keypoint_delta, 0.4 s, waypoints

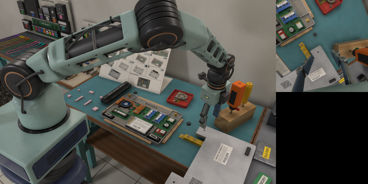R 285 610 694, 7 99 13, 77 -14 62, 74. Base. Camera 709, -1 56 83, 100 2 0

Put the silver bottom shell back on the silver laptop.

R496510502512498475480503507 B500500500
